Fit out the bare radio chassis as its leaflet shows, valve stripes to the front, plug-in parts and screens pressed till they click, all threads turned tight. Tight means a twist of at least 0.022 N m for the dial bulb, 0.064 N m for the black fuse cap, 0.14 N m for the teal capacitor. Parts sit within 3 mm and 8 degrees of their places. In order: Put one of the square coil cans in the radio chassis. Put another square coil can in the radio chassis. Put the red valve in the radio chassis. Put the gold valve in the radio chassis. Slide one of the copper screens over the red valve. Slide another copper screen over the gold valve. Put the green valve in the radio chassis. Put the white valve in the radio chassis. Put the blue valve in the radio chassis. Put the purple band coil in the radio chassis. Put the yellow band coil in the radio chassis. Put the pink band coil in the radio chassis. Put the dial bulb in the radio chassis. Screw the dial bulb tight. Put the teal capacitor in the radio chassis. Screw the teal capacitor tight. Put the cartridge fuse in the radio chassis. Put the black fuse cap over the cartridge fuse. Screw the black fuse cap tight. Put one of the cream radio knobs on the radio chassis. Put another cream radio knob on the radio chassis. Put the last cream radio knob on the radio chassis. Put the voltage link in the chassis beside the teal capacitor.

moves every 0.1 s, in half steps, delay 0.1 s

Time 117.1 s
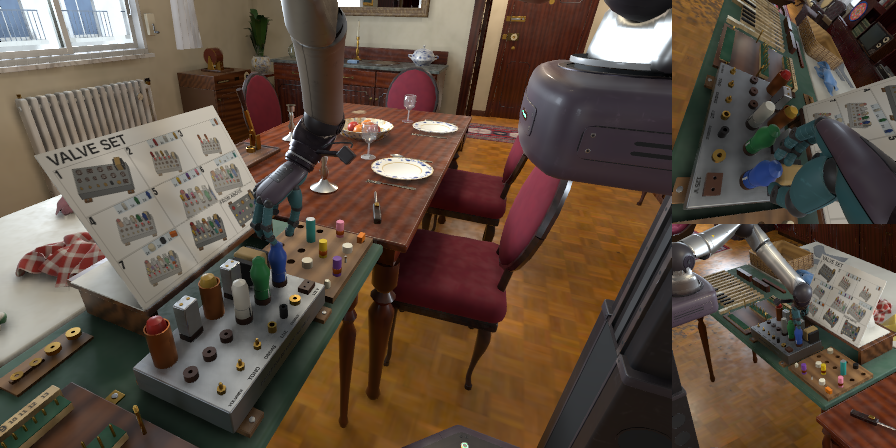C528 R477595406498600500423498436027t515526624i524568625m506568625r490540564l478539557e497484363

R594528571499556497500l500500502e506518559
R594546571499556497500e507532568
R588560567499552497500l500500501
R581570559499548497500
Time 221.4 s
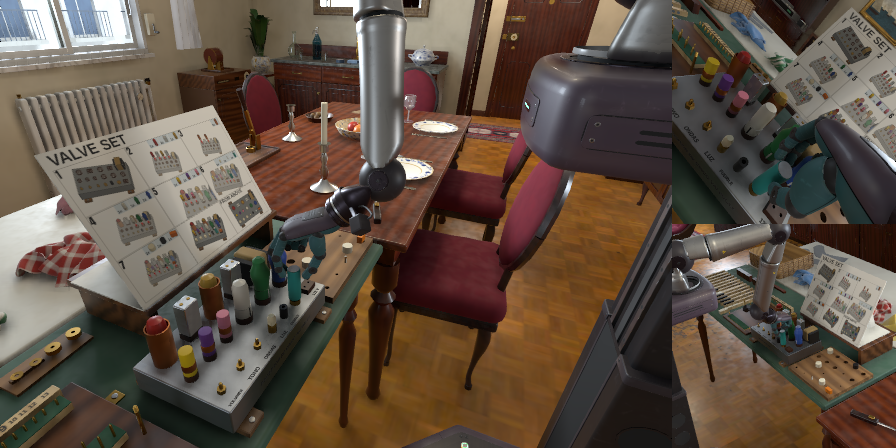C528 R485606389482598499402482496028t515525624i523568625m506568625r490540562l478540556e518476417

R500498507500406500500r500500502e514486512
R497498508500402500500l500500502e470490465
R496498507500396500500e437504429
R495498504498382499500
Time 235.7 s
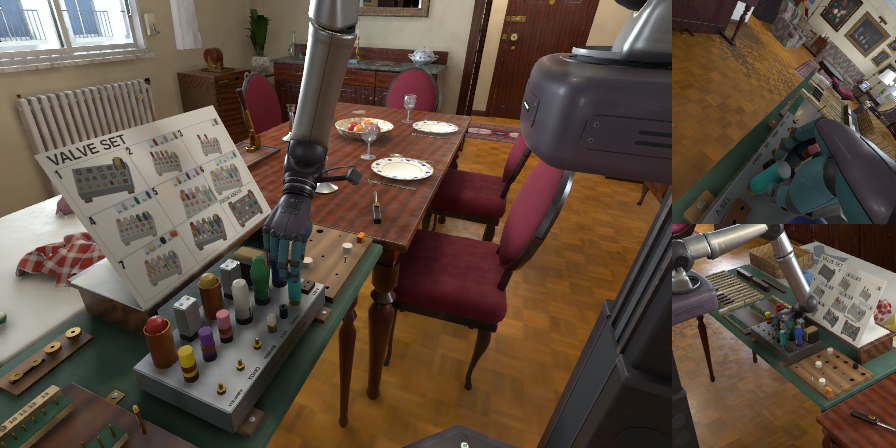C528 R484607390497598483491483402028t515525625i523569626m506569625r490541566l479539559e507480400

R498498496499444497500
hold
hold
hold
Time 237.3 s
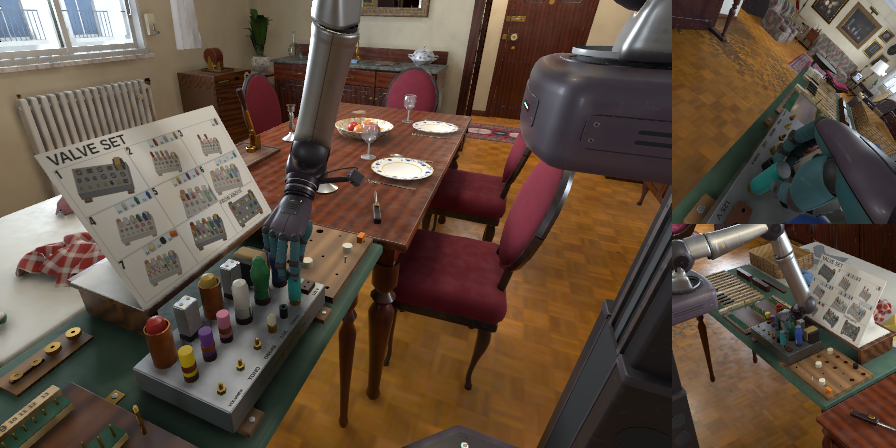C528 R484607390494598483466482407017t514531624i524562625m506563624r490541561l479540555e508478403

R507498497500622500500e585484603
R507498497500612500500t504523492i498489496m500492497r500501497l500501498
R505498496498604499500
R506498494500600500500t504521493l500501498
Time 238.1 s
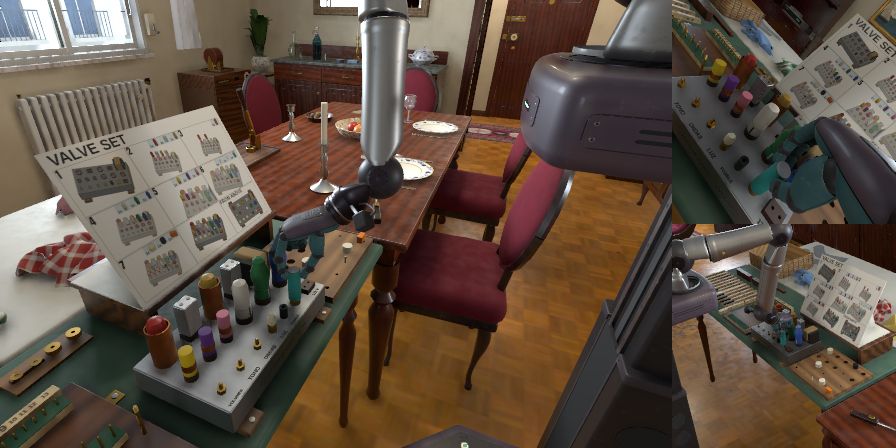C528 R484607389482598499402483505017t514531624i524562625m506563625r490542557l478541551e520477419

R503498492503624499500t504517495m500494498
R502498494503628499500i499491497e468560462
R500498493503630499500t504519494i499490497m500493497
R499498494503632499500e485572475
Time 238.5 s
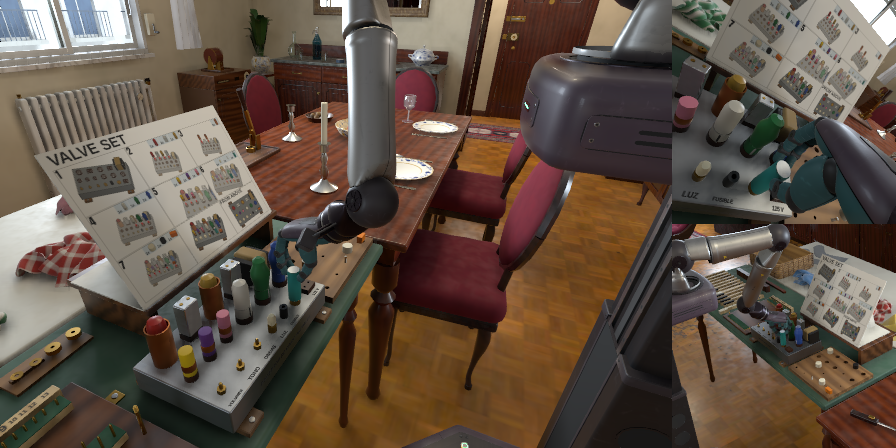C528 R484607389487598511428483568018t515531624i524563626m506564625r489543556l478542551e514485413

R496498495501632498500t505517495
R496498495501632498500e498578482
R497498498501632498500
R496498499501632498500t504515495
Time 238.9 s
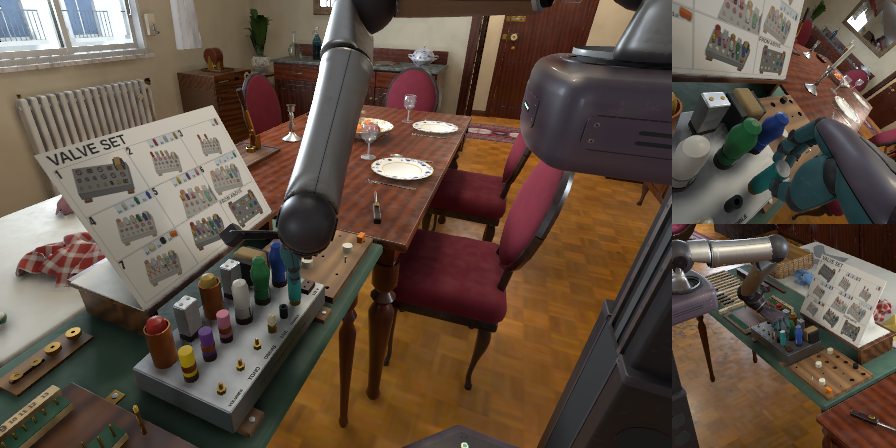C528 R484607388498599517493483598017t515531624i524563626m506564625r489543556l478542551e513496409

R494498501501630498500
R496498502501612498500t503514495m499494497
R498498503501588498500
R499498502502554501500t503516495i497489496m500493497
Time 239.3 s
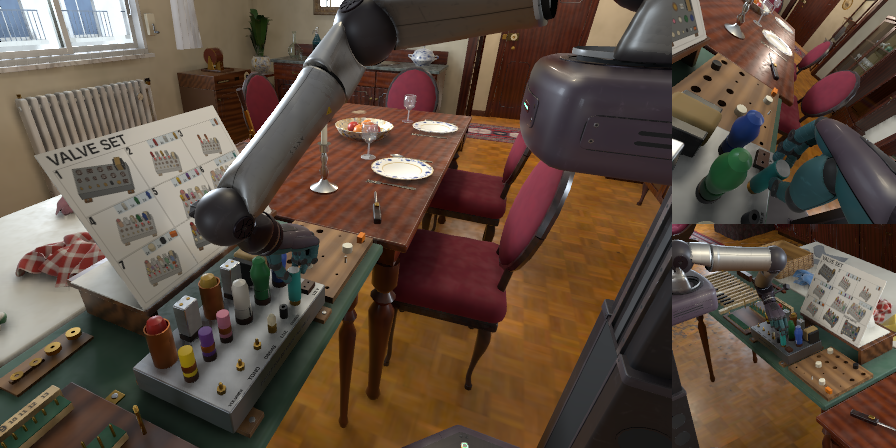C528 R484607388511599513558483580018t516531624i525563626m506564624r489543556l478542551e513507407

R501498503502528501500t503520493i497487495m500491497
Rt503522492i497485495
Rm500490497
Rt502523492m500491496
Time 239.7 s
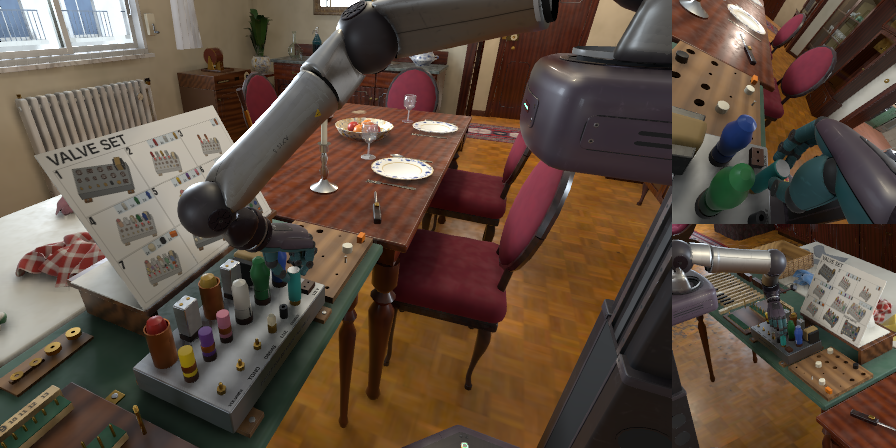C528 R484607388513599511571483568017t517531624i524564626m506563624r489543556l478542551e514510407

hold
R500498500502488501500t501512496i499492497m500495498
R503498499502468501500t500500499i500499500m499500500
R504498498502438501500t500498500i500502500m500502500
R506498499502406501500t500496500i499504500m500504500
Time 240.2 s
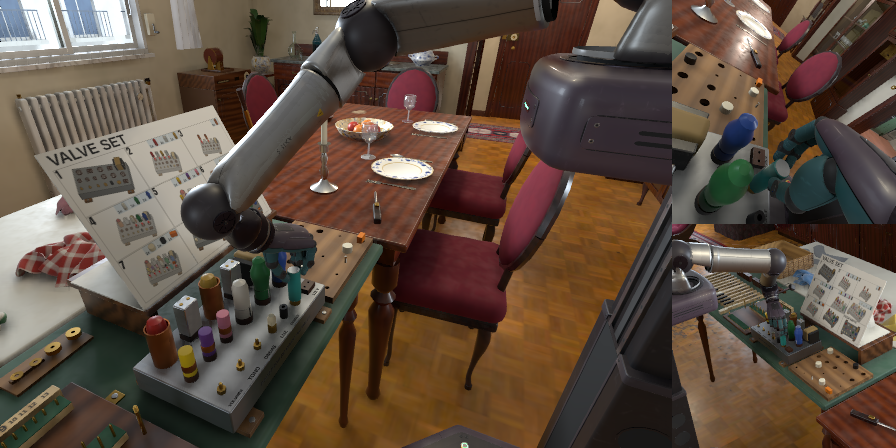C528 R484607388511599513564483575019t517530624i524565626m506564625r489543556l478542551e514509407

R507498497502382501500
R508498498502370501500m500502500
R510498500500368500500
R512498501501368498500t500499500e498428513
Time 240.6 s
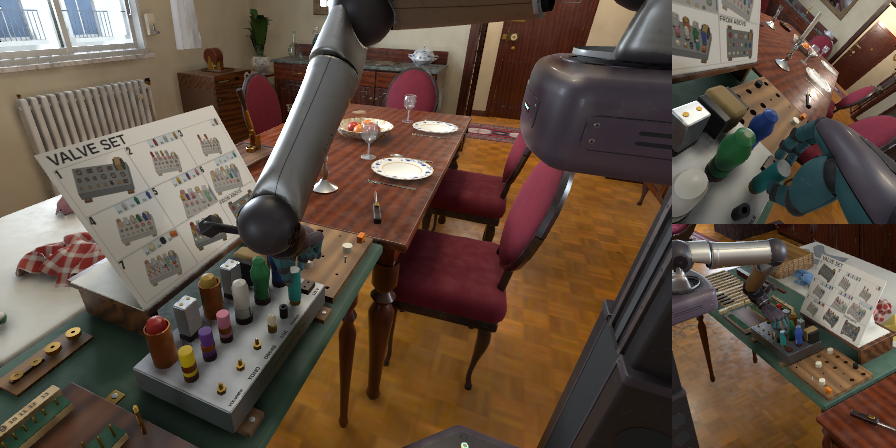C528 R484607388500598518506483598026t517527624i523569626m506568625r489543556l478542551e512500407

R511498502501368498500i500501500r500500501l500500501e503430514
R511498502500366500500t499499500r500500503l500499504e510432521
R509498504500366500500i500500499r500499503l500499503e514434522
R511500505499368502500i500499500r500498506l501498505e524438533
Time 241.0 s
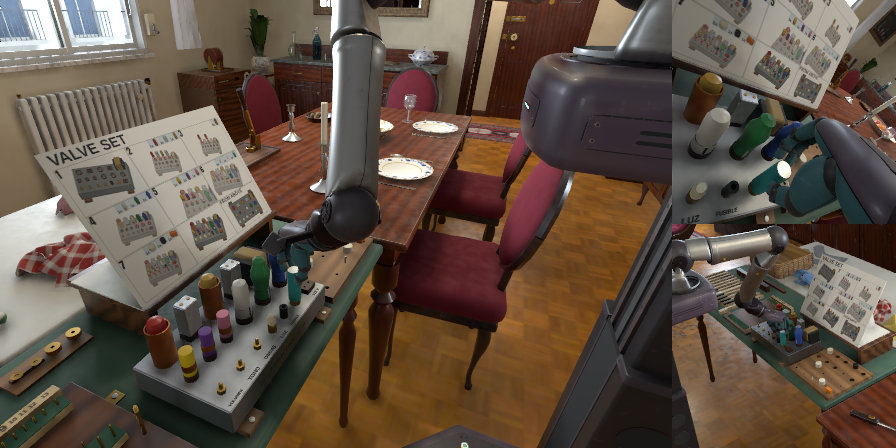C528 R484607388489598514436482575027t516526624i523569626m506568625r490542558l478541553e512489409

R510500507499370502500t499499501r500499504l501500503e530444537
R507500507497374501500r500501504l501500502e539454543
R506500509498382499500m500501501r500500502l500500502e544460546
R503498509500390500500r500500502e545466547
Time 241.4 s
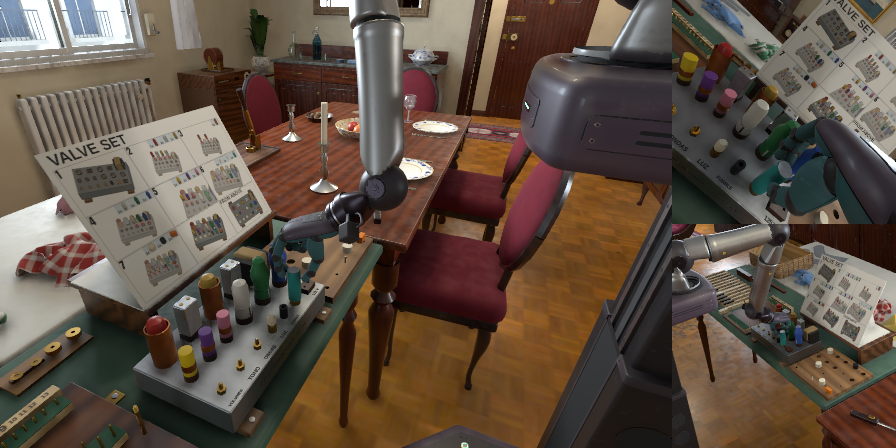C528 R484607388482598502402482513028t515525625i523568626m506568625r490542563l478540557e515479414

R500498510500398500500e539478539
R499498509500404500500r500499501l501500501e526486525
R499500509500404500500e487492484
R497498508499398502500r500499501l501499501e454498447
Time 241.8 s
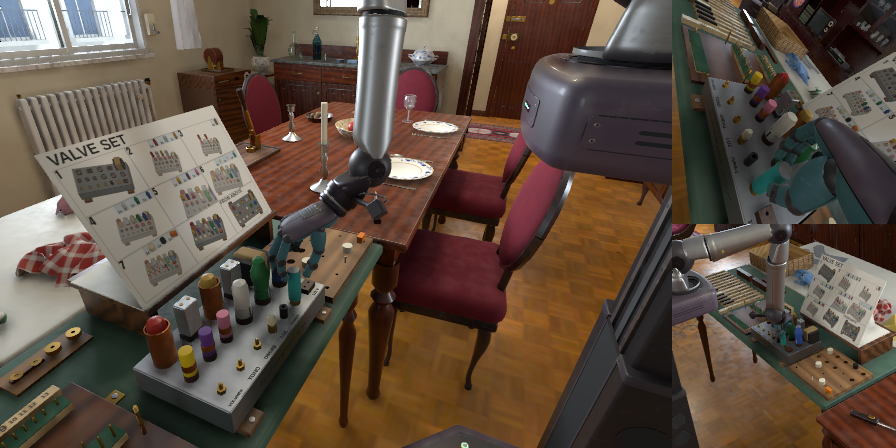C528 R485607389484598492412483456029t515525625i523568626m506569626r490541565l478540559e521474420

R495498504499388502500e431510420
R496498502498378499500
R497498501499370497500
R496498502501366496500
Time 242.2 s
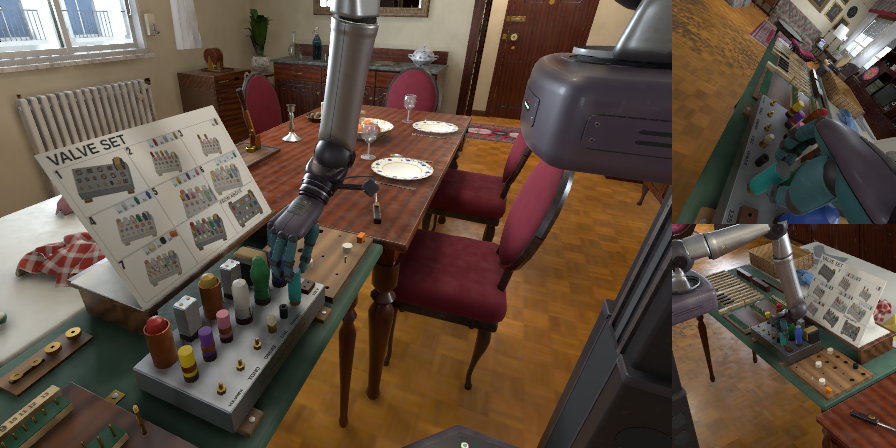C528 R484607390490598485455482412029t515525625i523568626m506569626r490540566l479539560e513475410

R496498499501376496500
R494500498501398498500
R495500497499428497500
R498500496500460500500
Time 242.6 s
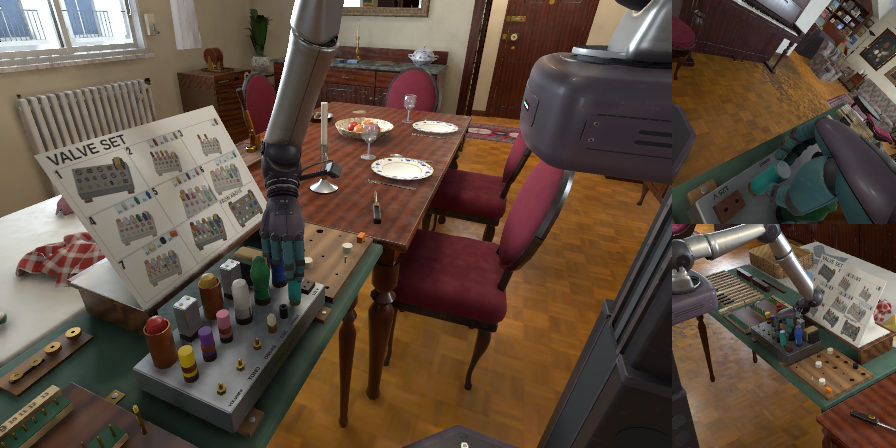C528 R484607390503599483519483403029t515525625i523568626m506569626r490540566l479539560e504483395

R501498498
hold
hold
hold
Rt500507500i500494500m500494500
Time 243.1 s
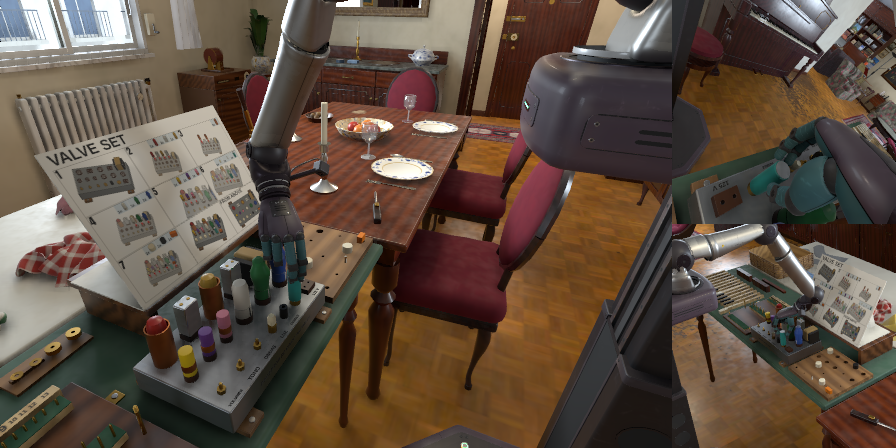C528 R484607390506599484531483406029t515525625i523568626m506569626r490540566l479539560e502486392

R501500498500502500500
R503500499500504500500m500494499
R503500499500510500500t500507498i500497499m500498499l500500499
R504498501500526500500t501514495i499494497m500496497r500500497l500500498
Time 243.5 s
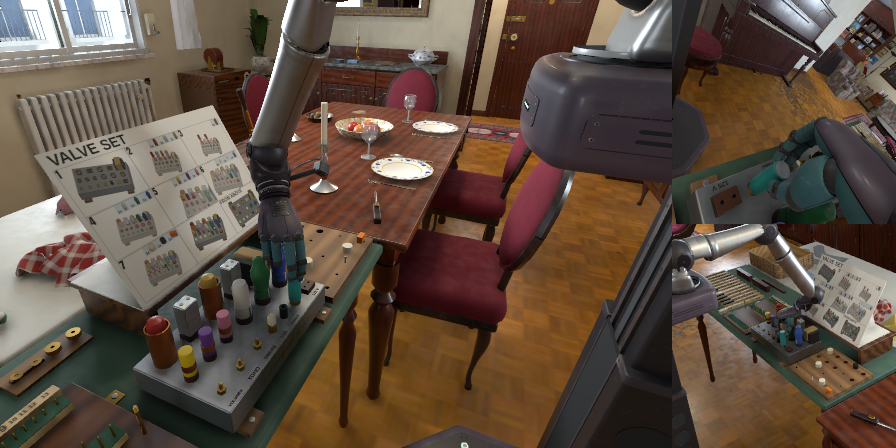C528 R484607389505599484529483406020t515529625i524564626m506564626r490540566l479539560e502486392

R504498501500548500500t501514495l501500497e518478541
R507498500499578502500t502514496i499493498m500495498r500500497
R510496500499604502500t503520493i499490497m500492497r500500497l501501497
R511496498499622502500t504524491i498488496m499491496
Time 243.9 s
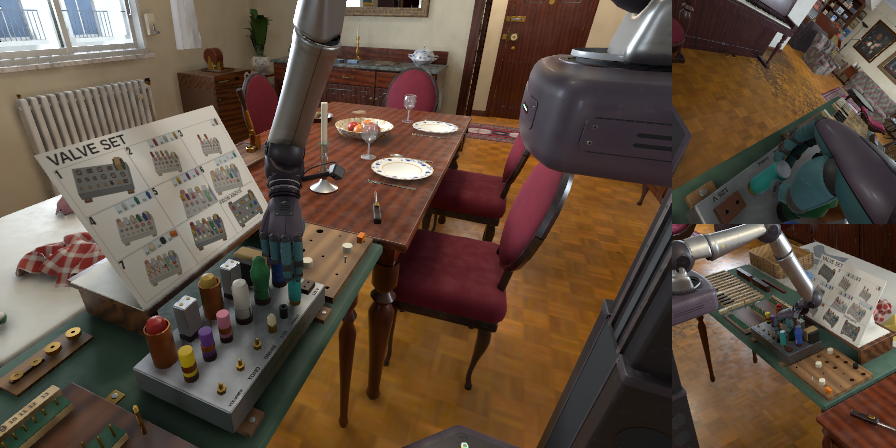C528 R484607390500599483501483401018t514530624i524564625m506564625r490540563l479539557e505483397

R511498498499628502500t504525491i498488496m499490496r500500497l500500498
R509498497499628502500i498488496r500501497l500500498
R508498496498622499500l500500498e585486603
R506498494498612499500t505525491r500501498l500501498e570498581
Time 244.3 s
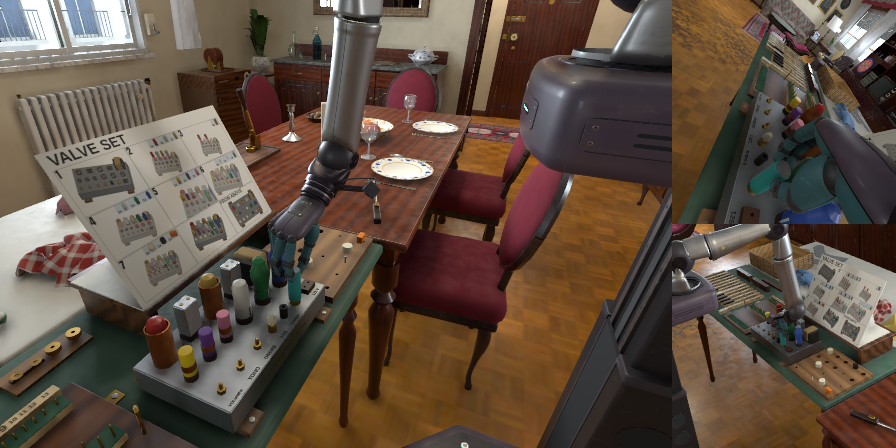C528 R484607390487598487436482425017t514531624i524563625m505563624r490540559l479540554e514475411

R505498496498604499500
R506498494500600500500t505524491r500501498l500501499
R504498493500602500500
R504498493503606499500t505523492r500501499l500501499
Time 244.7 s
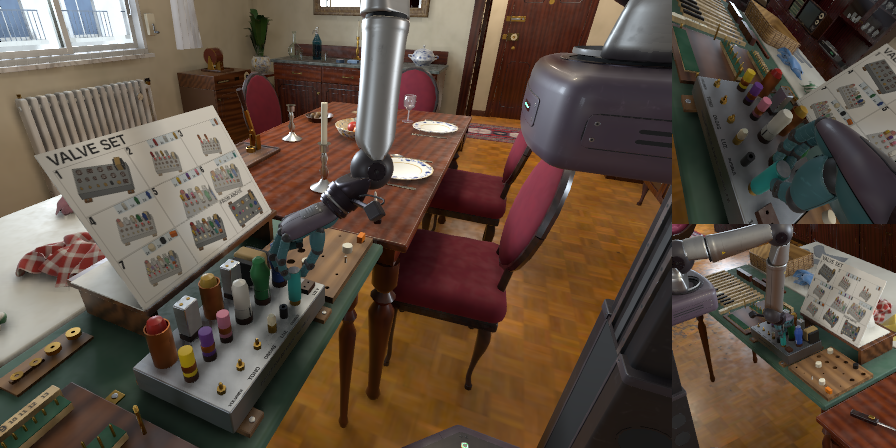C528 R484607389483598494405482475017t514531624i524563625m505563625r490541557l478541552e523475422

R504498493503612499500
R503498492503620499500t505522493i498489497m500491497r500501499
R503498492503626499500
R500498493503628499500t505521493m500492497
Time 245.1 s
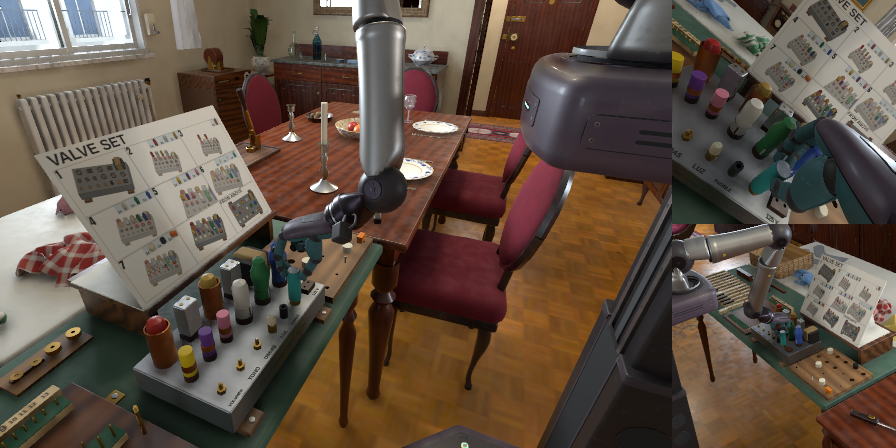C528 R484607389483598505409483538017t514531624i524563625m505563625r490542556l478542551e517481416

R500498493504630498500t505519494i498490497m500493497e476570467
R497498493502632497500t505516495i498491497m500494497
R496498495501632498500t504514496m501495498
R498498496501632498500t504513496i499492497e498576482
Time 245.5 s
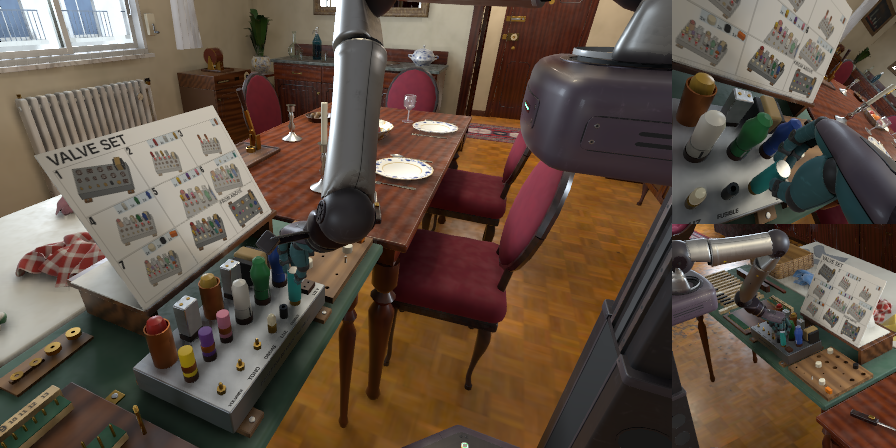C528 R484607388492599515458483589017t515531624i523564626m505563625r490542556l478542551e513491411

R497498498501632498500t504514496
R496498499501632498500
R494498501501630498500t503516495i498489497m499493497
R496498502501612498500t503518494i498488497m499492497
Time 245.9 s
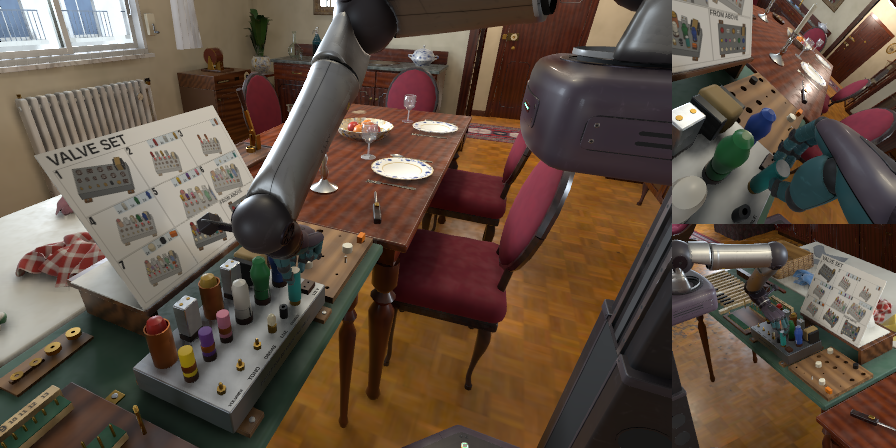C528 R484607388505599516530483594018t516531624i524564625m507564625r490542556l478542551e513503408

R498498503501588498500
R499498502500554500500
hold
R502498501500510500500t503516494i498489496m500493497
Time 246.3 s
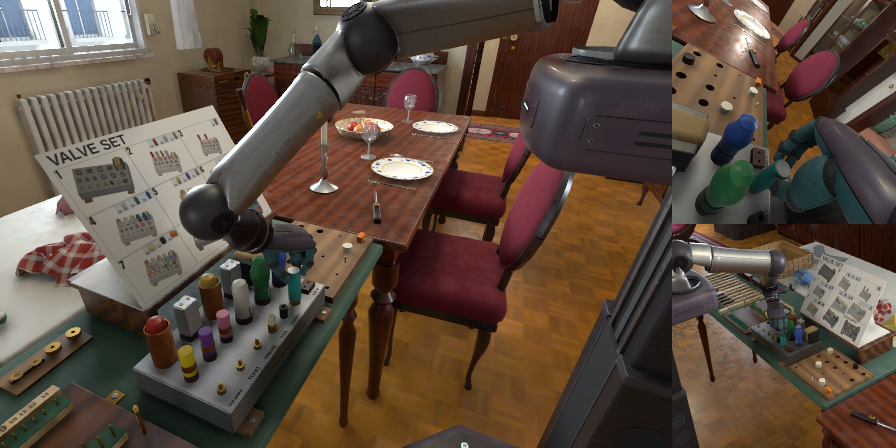C528 R483607388513598512569483570017t515532624i524564626m506563625r490542556l478542551e514510407

Rt503515495
Ri499490497m500494498
Rt504519494i499488496m500492497
R503498499502488501500t502510497i499494498m500496498
R503498499502468501500t499500500i499500500m500499500
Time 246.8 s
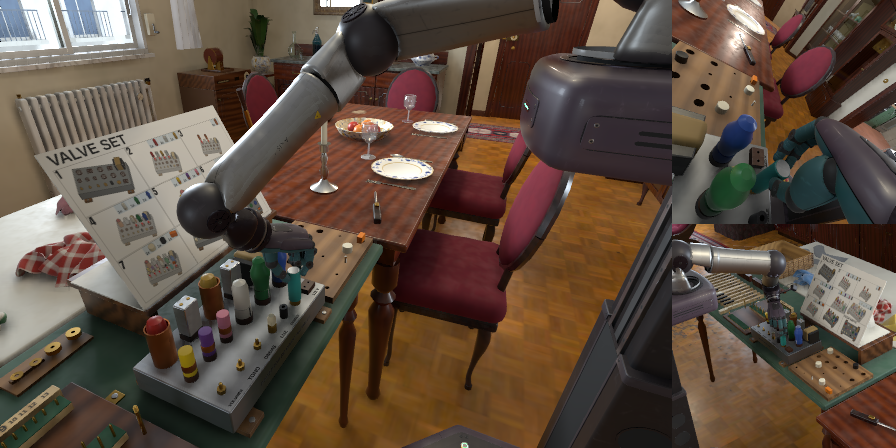C528 R483607389513598512571482568017t516531624i524564625m506563625r490542556l478542551e514511407

R504496498502438501500t500498500i499502500m500502500
R507498497500406500500t500496500i499504500m500504500
R508498496500382500500i500503500m500504500
R509498497500370500500
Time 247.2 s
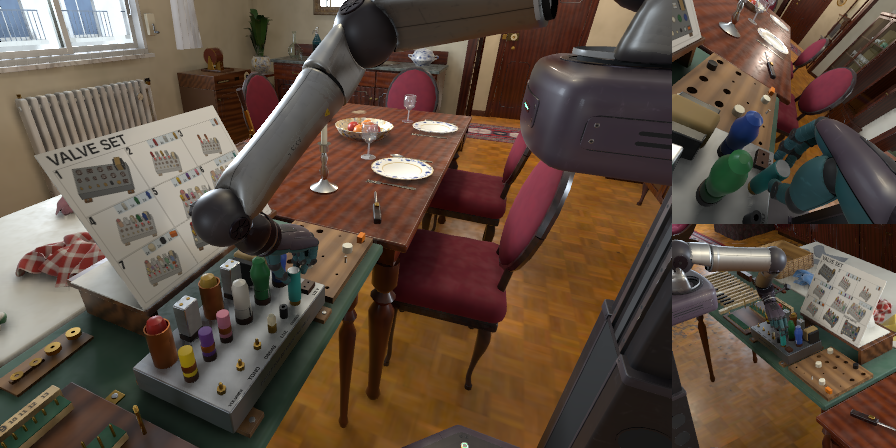C528 R483607388508598516549482585023t516529624i523567626m506566625r490542556l478542551e513507407

R511498498500368500500t500498500r500500501l500500501e493430510
R512498501500368500500r500500503l500499504e498428513
R512498503500368500500t499499500r500499503l500499503e505430518
R511498502500366500500r500498506l501498505e508428520
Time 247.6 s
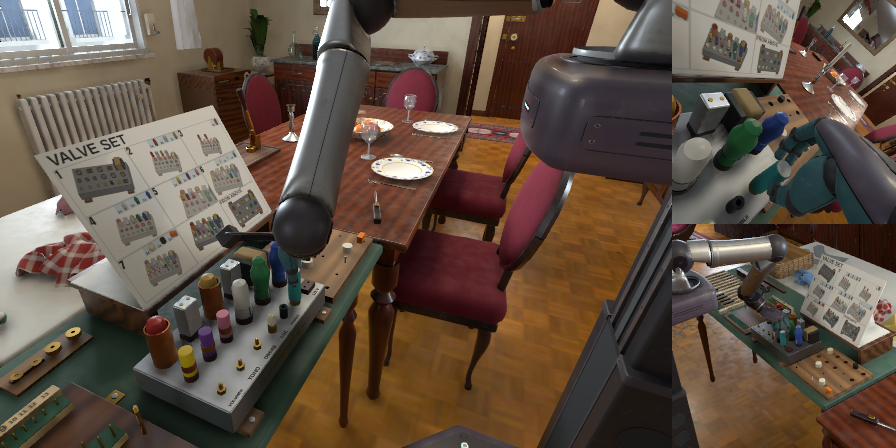C528 R484607388496598517478482596027t516526624i524569626m506568625r490542557l478541552e512495408

R509498504500366500500r500500504l500500503e516432526
R509500504500368500500m501500500r500500504l500500503
R510500507498370499500
R507500507498374499500r500500502
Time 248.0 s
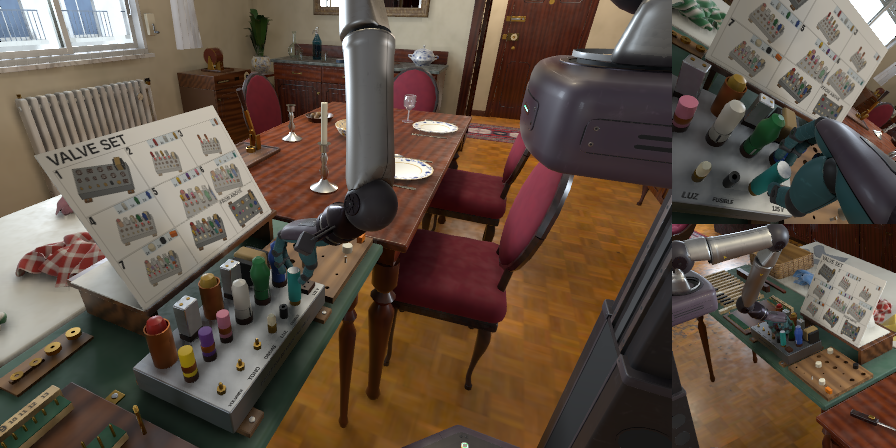C528 R484607388485598510418482554028t515526624i524569626m506568625r490541563l478540557e513484411

R506500509498382499500r500500502l501500501
R503498509499390502500
R500498510499398502500r500499501
R502500508500404500500l500499501
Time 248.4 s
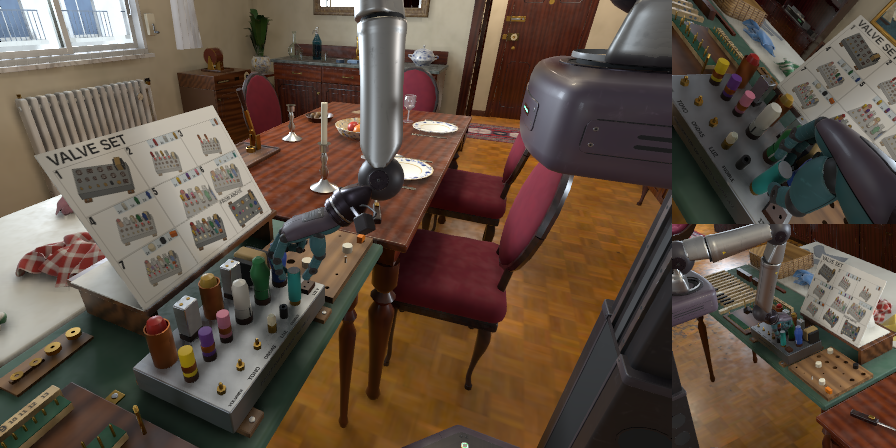C528 R485607388483598498402483489028t515526624i524569626m507568625r490541565l479540559e519476418

R499500509500404500500e489492488
R497498508500400500500e450494445
R495498504500388500500e426510416
R496498502498378499500
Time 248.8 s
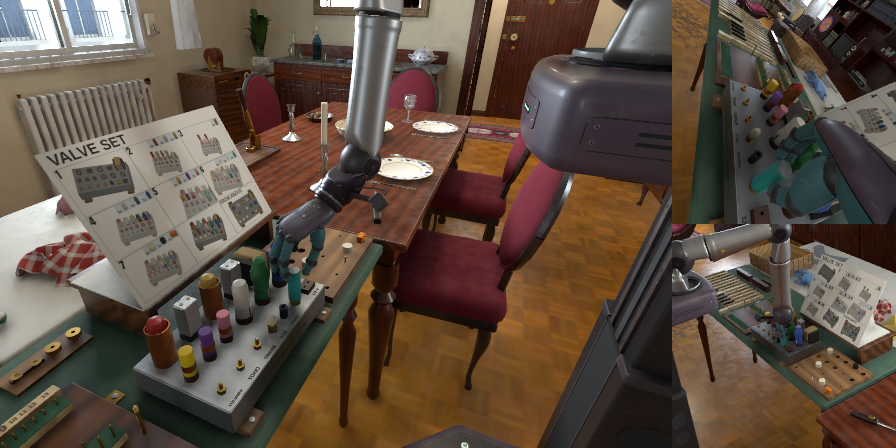C528 R485607390485598490423482439028t515526624i524569626m507568625r490540566l478539559e520474418

R497498501499370497500
R496498502499366497500
R496498499499376497500
R494498498499398497500
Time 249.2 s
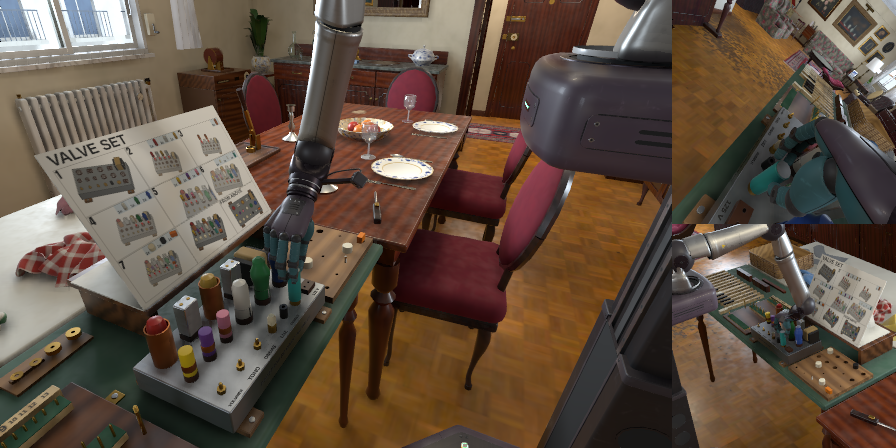C528 R484607390496598483482482403028t515526624i524569626m507568625r490540566l478539560e508479403

R497498498501428498500
hold
R501500498500482500500
hold
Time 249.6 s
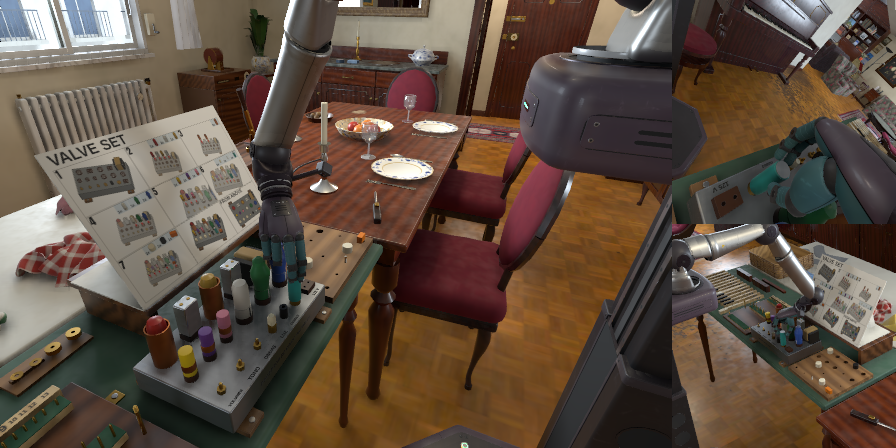C528 R484607390505599484529483406028t515526624i524569626m507568625r490540566l478539560e503486392

hold
hold
R503498499500502500500t500504500i500494500m500495500
R503498499500504500500
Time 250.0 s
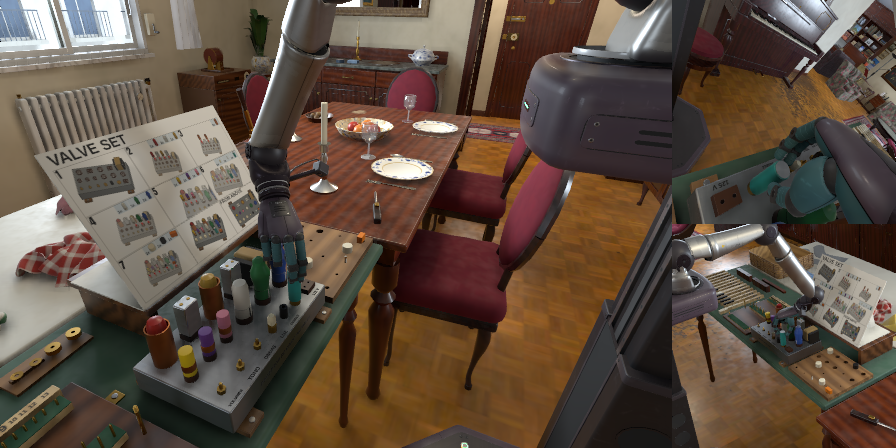C528 R484607390506598483531483407027t515526624i524568626m507568625r490540566l478539560e503486392

R503498499500506500500t500504500i500494500m500495500
R503500499500510500500t500501500i500498500m500499500
R503498499500526500500t501512497i499494498m499495498r500500499l500500499
R504498501500546500500t503523492i498489496m499490495r500500497l501500497e517478538
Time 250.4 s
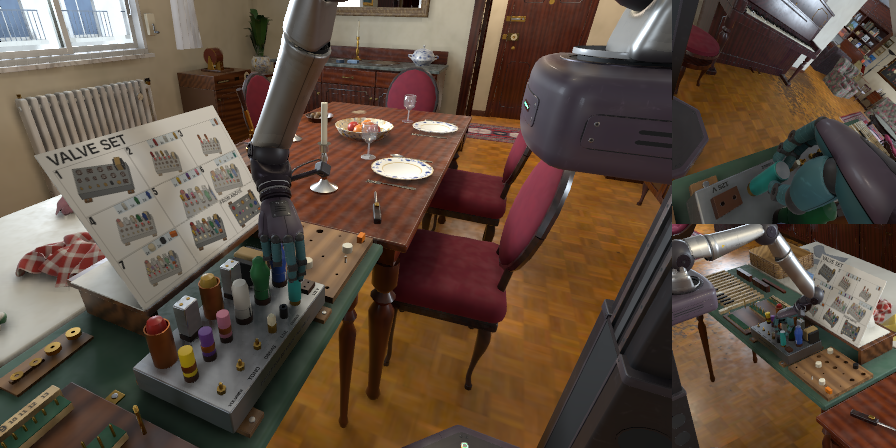C528 R484607389505598483527483405021t515528625i524563626m507564626r490540566l478539559e503486392

R506498502499578502500t504530487i498485494m499486493
R509498501499604502500t504529488r500500497l501501497
R510498500499622502500t504529488i497484494r500500497
R511498498500628500500l500500498
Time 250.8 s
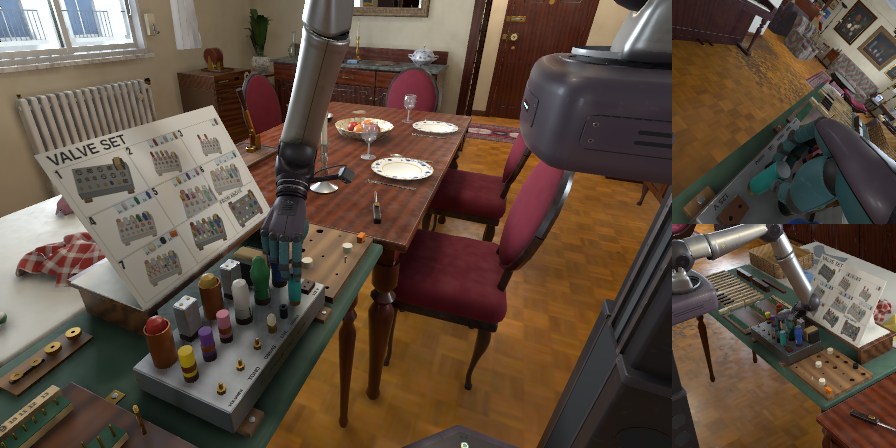C528 R484607390497598483484482403016t514531624i524562625m506562624r491540562l479540556e507481400

R509498497500628500500r500500497l500500498
R507498497500622500500e584484600
R507498497500612500500r499501497l500501498
R507498497498602499500
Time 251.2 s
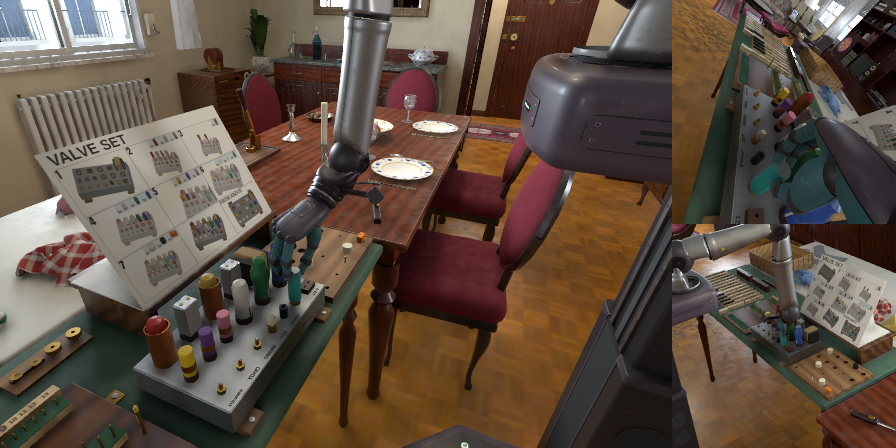C528 R484607389486598489424482438016t514531624i524562625m506562624r491540559l479540554e518474416

R505498496498598499500
R505498496500600500500m500486494r500501499l500501498
R504498493503608499500
R504498493503614499500
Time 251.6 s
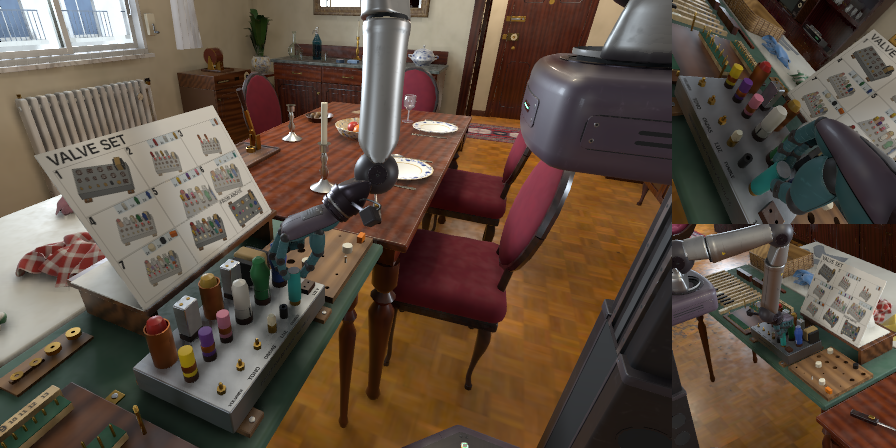C528 R484607389482598496402482489016t513531624i524562625m506563625r490541557l478541551e522476421

R504498493503620499500t506529488r500501499
R503498492503624499500
R502498494503628499500e470566463
R500498493503632499500
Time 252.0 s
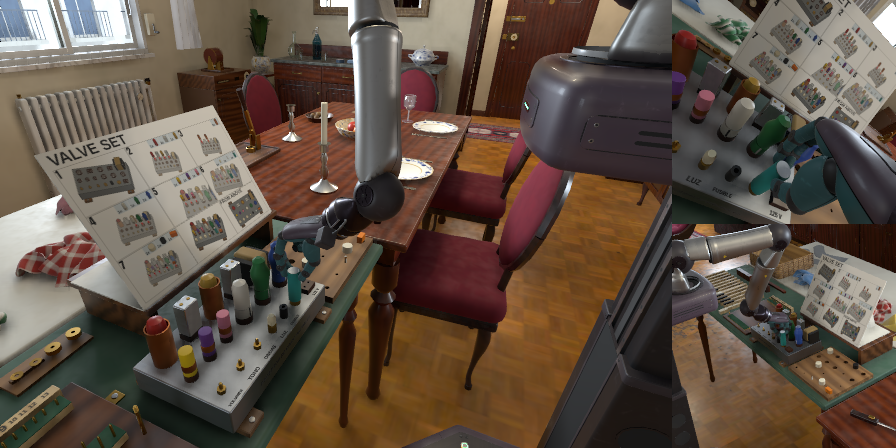C528 R484607389485598508417483553016t513531624i524562625m507563625r490542556l478542551e516483415

R500498493503632499500
R499498494501632498500e493578478
R498498496501632498500
R498498499501634498500t510528489m498484493r500501500
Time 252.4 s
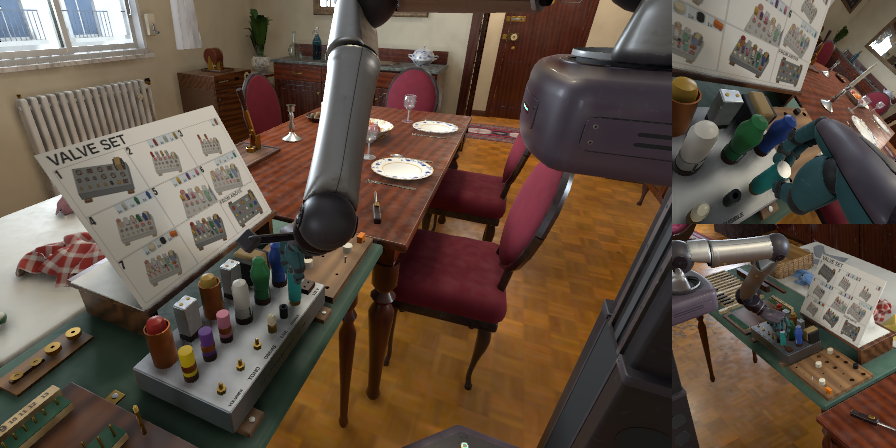C528 R484607388495599516475483595016t510532623i524562625m507564625r490542556l478542551e513495411

R498498499501634498500
R500498500501630498500t514528489
R502498501501614498500
R504498501501590498500t518526489m500481491
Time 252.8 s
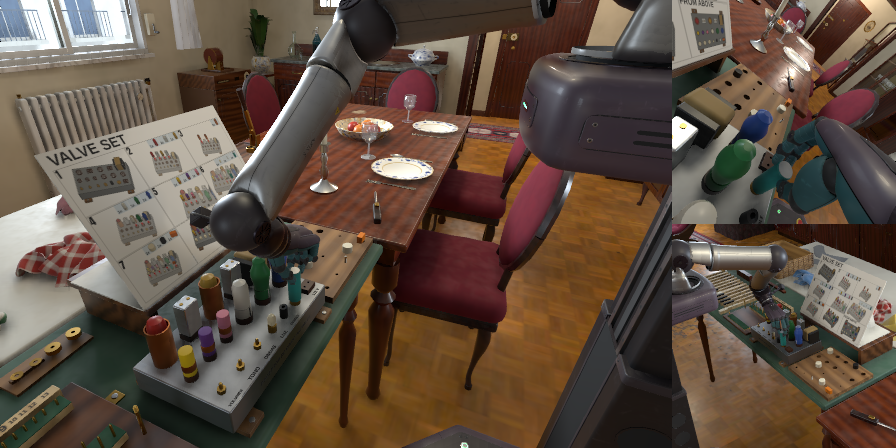C528 R483607389508599515545483588013t505534622i525559625m506565626r490543556l478542551e514506408

R506496499500558500500t520525490m500482491
Rt521524490i496488495
Rt522523491
R508498496503506499500i496490496
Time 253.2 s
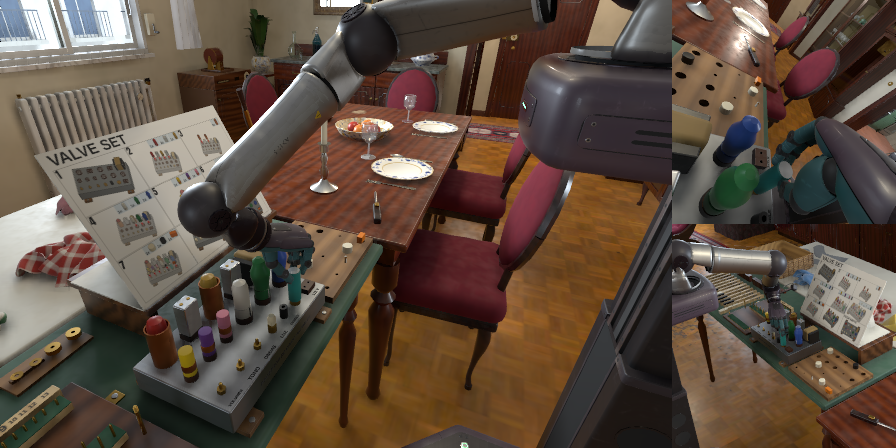C528 R483607389512599511569483570013t505534622i525558624m507566626r490543556l478542551e515510407

Rt522522492
hold
hold
R508498496501500498500t512511497i498495498m499490496
R508498496501494498500t499500500i500499500m500499500
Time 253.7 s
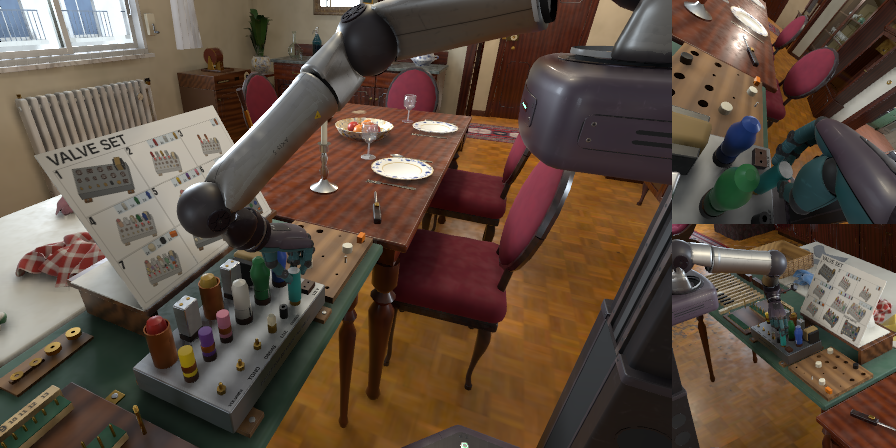C528 R483607389512599512570483570013t506534622i525558624m507566626r490543556l478542551e515511407

R509498494503480499500t497499499i500502500m500502500
R511498495502464501500t497497500i500504500m500503500
R511498495502438501500t501494500i500506500m500505499r500499502l500499501
R506498499502420501500t505494501i499505499m499501499r500500504l501498505
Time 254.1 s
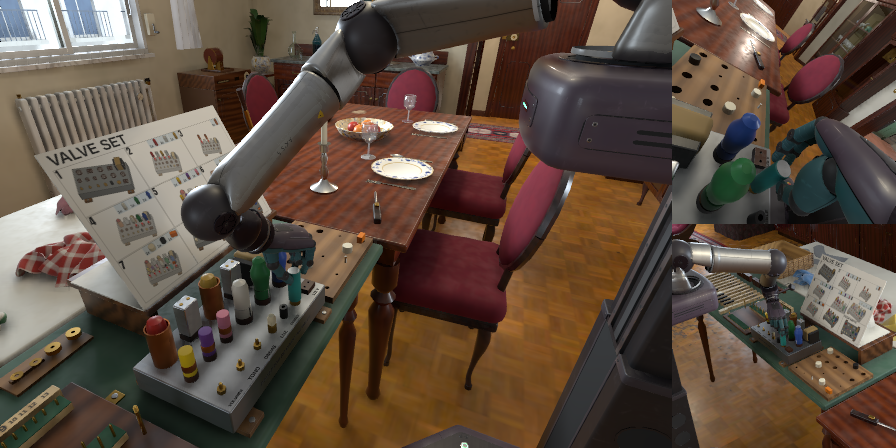C528 R483607388511599513563483576020t506531622i526564625m507568626r490543556l478542551e514509407

R504500501503420499500t507496501i498504499r500499504l500499504
R502498501502434501500i497503500l500499503
R502498501502458501500t504499501i499501501m500499500r500497504l500499504
R502498501i500499501r500498504l501499504
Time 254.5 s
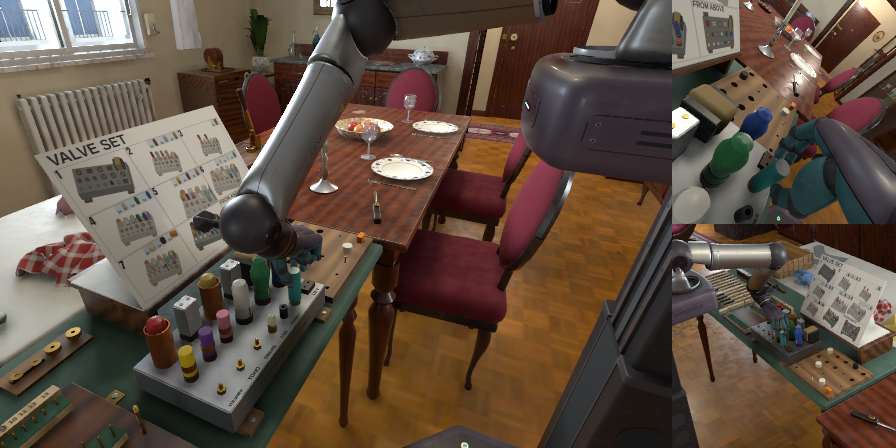C528 R484607388505598517526483595029t513525624i524569625m506569625r490542560l478540555e513503407

Rr500499504l501500503
R502498501500498500500
Rl500500501
Rr500500501
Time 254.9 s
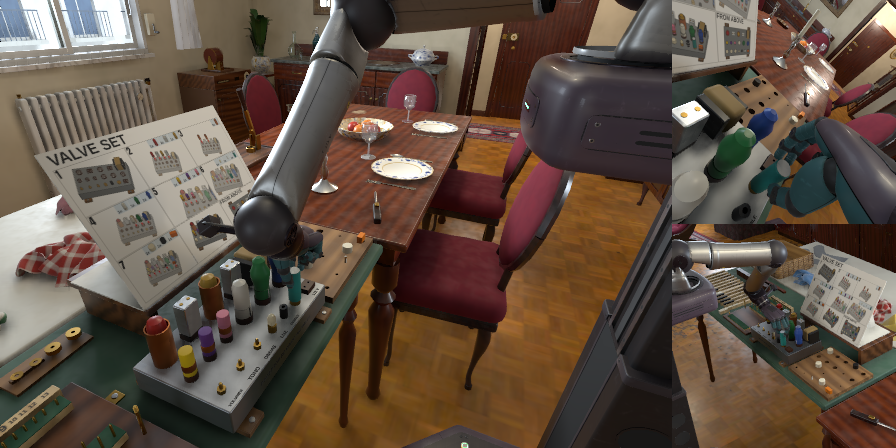C528 R484607388503598517517483597029t515525624i524568626m506569625r490540565l479539559e512502407

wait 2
Rt500505500i500494500m500495500
hold
Rt500505500i500494500m500494500
Rt500504500i499499499m500500499
Rt501500500i499497499m500498499
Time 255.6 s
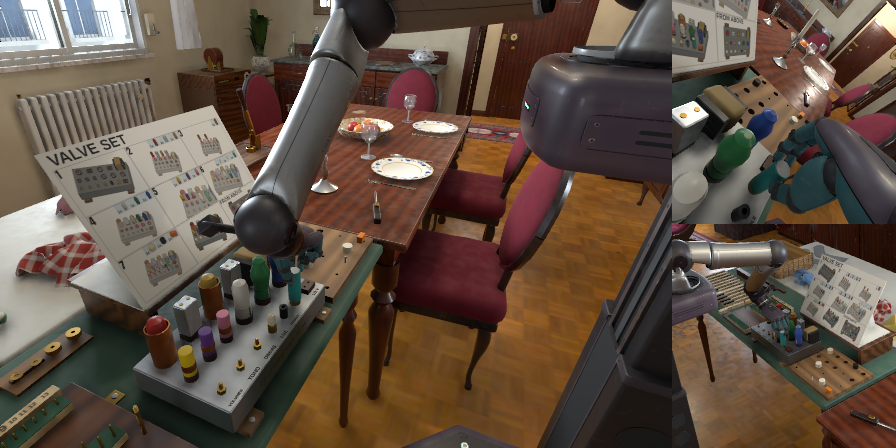C528 R484607388503598517517483597021t515529624i524564626m506565626r490540566l479539560e512502408

Rt501511497i499492498m500493498r500500499l500500499
Rt502522492i498486496m499487495r500500497l501500497
Rt503529488i497482494m499484493
R503500499500502500500r500500497l501501497
R502498501500518500500t503528488m499484493r500500497l501500497
